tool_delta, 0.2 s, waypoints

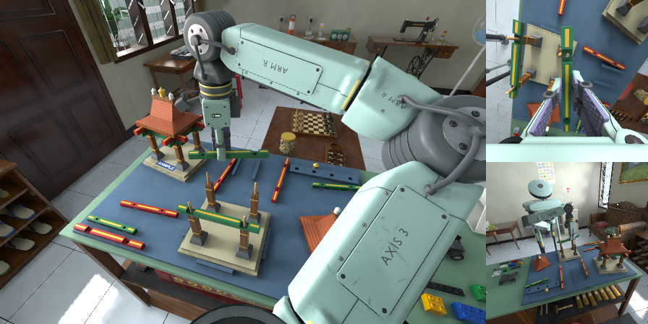R -53 312 395, 0 100 0, -3 0 100, 15. Base. Camera 566, 0 66 75, 100 0 0

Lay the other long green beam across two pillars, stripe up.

R499484501501500518485 B500500500
